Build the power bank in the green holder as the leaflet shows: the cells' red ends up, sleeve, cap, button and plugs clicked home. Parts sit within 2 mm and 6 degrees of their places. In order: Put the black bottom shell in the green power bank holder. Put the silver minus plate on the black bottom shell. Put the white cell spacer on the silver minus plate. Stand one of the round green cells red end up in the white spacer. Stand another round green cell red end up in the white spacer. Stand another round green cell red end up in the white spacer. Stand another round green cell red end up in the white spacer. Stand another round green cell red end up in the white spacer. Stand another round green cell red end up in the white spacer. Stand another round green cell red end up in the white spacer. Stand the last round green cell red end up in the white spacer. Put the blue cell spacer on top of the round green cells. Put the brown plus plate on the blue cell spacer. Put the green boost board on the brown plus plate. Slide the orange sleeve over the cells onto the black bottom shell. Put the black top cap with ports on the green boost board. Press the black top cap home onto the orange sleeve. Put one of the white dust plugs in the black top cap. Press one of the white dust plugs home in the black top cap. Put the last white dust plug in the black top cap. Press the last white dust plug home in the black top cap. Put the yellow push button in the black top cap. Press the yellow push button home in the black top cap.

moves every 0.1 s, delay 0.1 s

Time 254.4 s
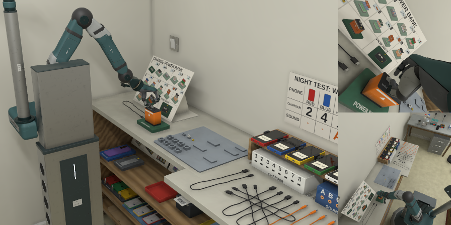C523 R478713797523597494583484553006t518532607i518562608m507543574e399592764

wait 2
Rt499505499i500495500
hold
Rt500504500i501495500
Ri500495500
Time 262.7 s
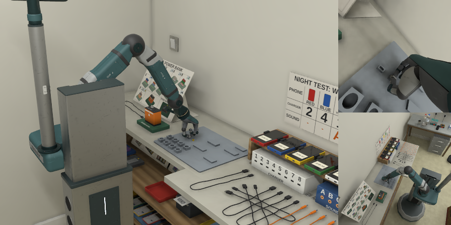C523 R525738751495599489582510557000t518536607i518558608m506543574e461611711

Rt500501498i501496497m500500497
R499500499i500497499
Rt500502500i500497499m500500497
Rt501503499i501496498m500500497
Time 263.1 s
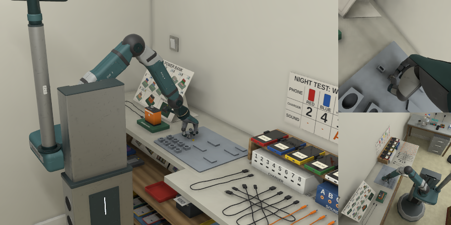C523 R525738751495599489582510557000t518536605i519556607m506543571e461611711

Rm500500497
Rm500500497
Rt500502499m500500497
R499499500m500500497
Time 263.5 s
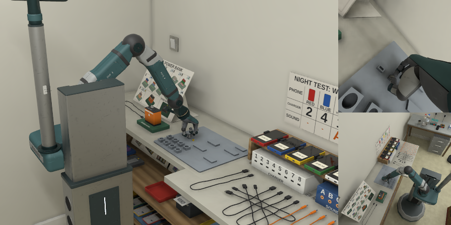C523 R525738751495599489582510557000t518537605i519556607m506543568e461611711

Rm500500497
hold
R500498500m500501498
hold
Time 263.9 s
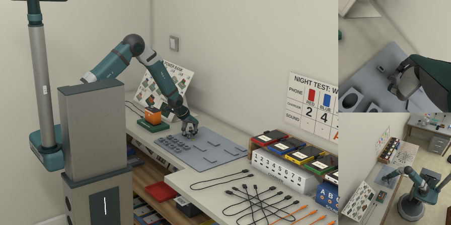C523 R525738751495599489582510557000t518537605i519556607m506543564e461611711

Rm500501499
Rm500501499
Ri501495498
hold
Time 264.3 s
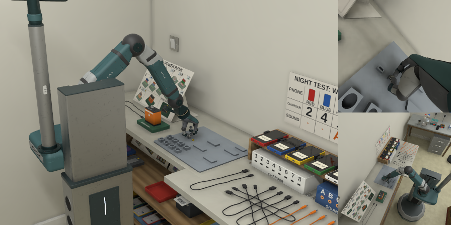C523 R525737751495599489582510557000t518537605i519556607m506545563e461611711

R499499499
R499495499
R498489499
R493481496
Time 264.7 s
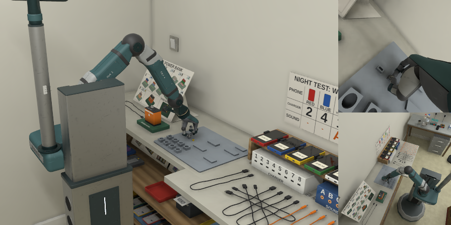C523 R525736751495599489582510557000t518536605i519555608m506545562e461610711

R487474493t500503499
R482467489
R479462487
R478461487
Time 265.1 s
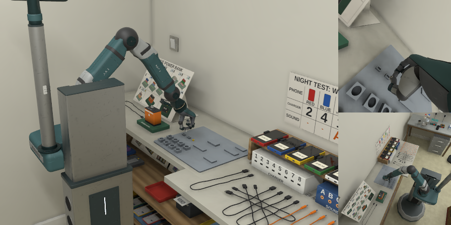C523 R520726748495599490582510557000t518538605i520553606m506545562e453602706

R479463488
R483469490
R488478493
R493488496
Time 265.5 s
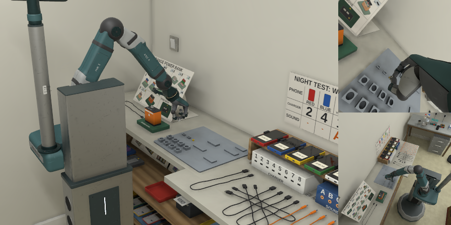C523 R512710743496599490582509557000t518538605i520553606m506545562e440591699

hold
hold
hold
hold
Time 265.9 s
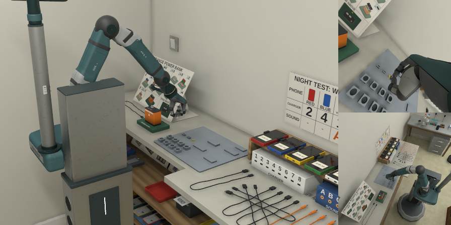C523 R510707742495599489582510557000t518538605i520553606m506545562e437589697

hold
B507500500
B519500500
B533500500
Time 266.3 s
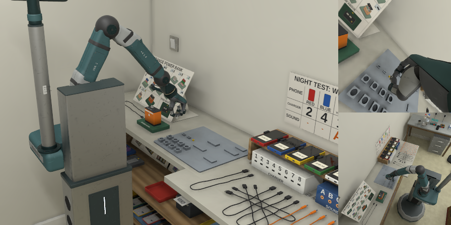C523 R509707743495599490582510557000t518538605i520553606m506545562e436589698

B545500500
B554500500
B560500500
B562500500
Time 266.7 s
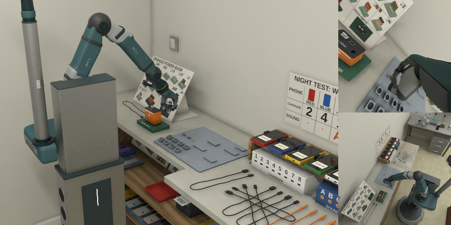C523 R498707760495599489582510557000t518538605i520553606m506545562e426589713

B561500499
B556500499
B548500500
B537500500
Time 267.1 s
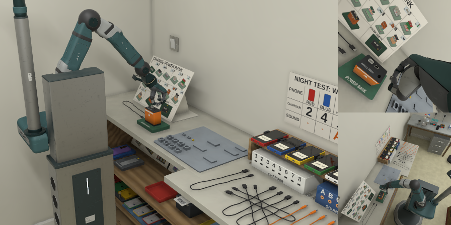C523 R484707782495599489582510557000t518538605i520553606m506545562e412589735

B525500500
B511500500
hold
hold
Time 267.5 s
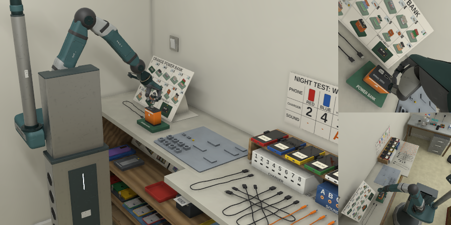C523 R479707789495599489582510557000t518538605i520553606m506545562e406589744

hold
hold
hold
hold
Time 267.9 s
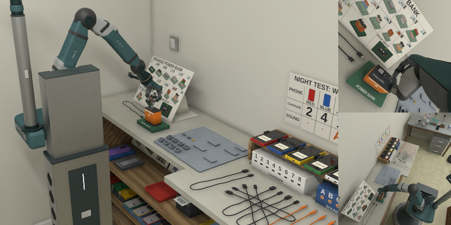C523 R479707789495599489582510557000t518538605i520553606m506545562e406589744

R503506504501500500500
R505512509501500499500
R505515508501500499500
R503514504
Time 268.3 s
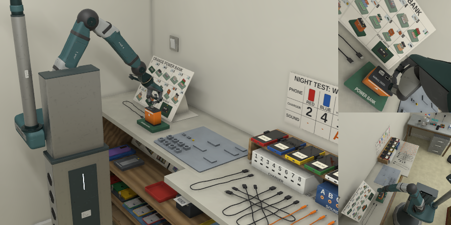C523 R481711791496599490582509557000t518538605i520553606m506545562e409591746

R501508501
R500503501
hold
hold
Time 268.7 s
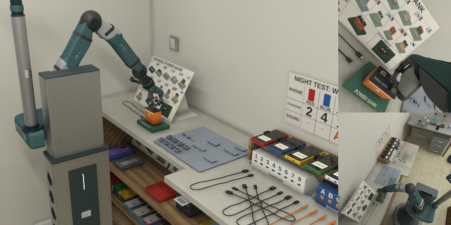C523 R481714792496599491582509557000t518538605i520553606m506545562e411593748

R500502500
R501504500
R501505500t501503499i500498500
R500505500
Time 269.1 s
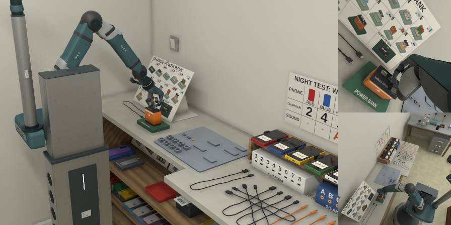C523 R482715792496599491582509557000t518538605i520553607m506545562e412593748

hold
Ri500497499
hold
hold
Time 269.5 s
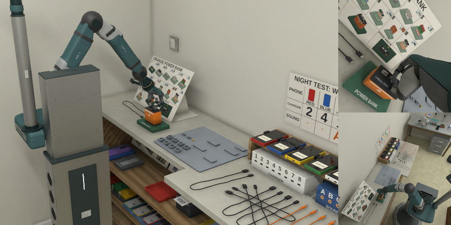C523 R482716792496599491582508557000t518538605i519553607m506545562e413594748

R500498500
R500495500
R500495500
hold
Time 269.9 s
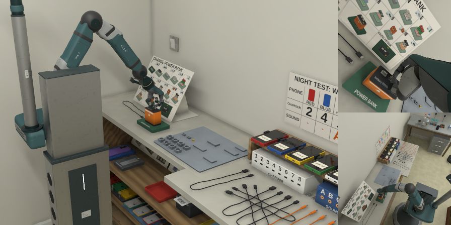C523 R482714792496599491582509557000t518538605i519553607m506545562e412593748

hold
hold
hold
R499499500502500497500
R499499500503500495500
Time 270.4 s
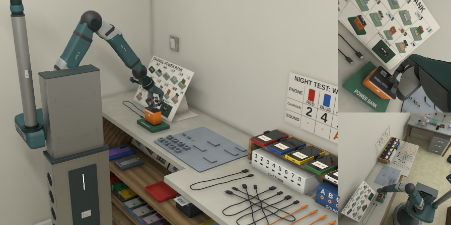C523 R482714792497600491582508557000t518538605i519553607m506545562e412593748

R499499500503500494500
R499500500503500494500
R499500500503500494500
R499500500503499494500
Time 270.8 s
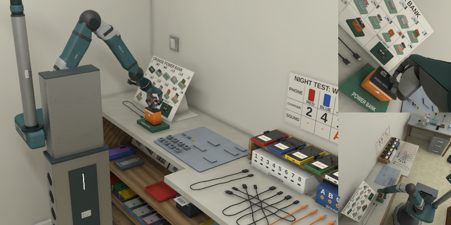C523 R482714792505600496582498557000t518538605i519553607m506545562e411592747

R500500501503499494500
R499501500503500495500
R499501500503500495500
R499502500502500496500
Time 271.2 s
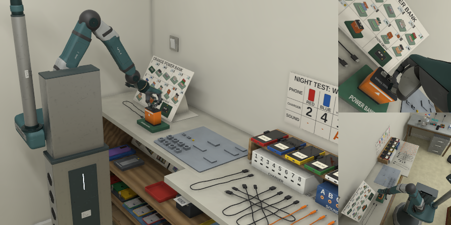C523 R482714792514599500581489557000t518538605i519553607m506545562e410592747

R500501500501500498500
hold
R500500500
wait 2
Rt500504498
hold
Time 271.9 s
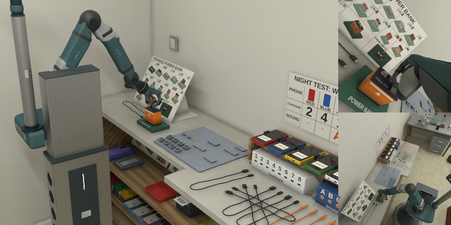C523 R482714792516599502581486557000t518538605i519553607m506545562e411592748

R499501501
hold
R500500500
hold
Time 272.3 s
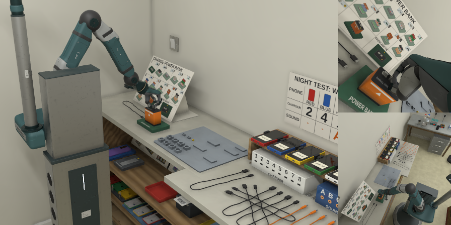C523 R482715792516599502581486557000t518538605i519553607m506545562e411592748

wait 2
R500500500501501499500
hold
R500501500501501500500
R500501500501501500500
